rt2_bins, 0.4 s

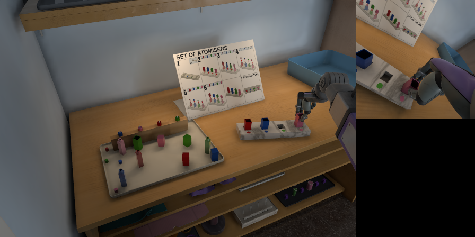R 510 -468 875, 1 2 -100, 73 -68 -1, 19, tips 14 28 122, 23 61 122, 6 62 122, -8 29 64, -17 31 56. Base. Camera 195 430 1466, 63 -52 -57, -66 -75 -5

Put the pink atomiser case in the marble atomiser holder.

0 128 128 121 128 128 128 245 128 128 128 128 128 128 128 128 128 128 128 128 128 128 128 128 128 128
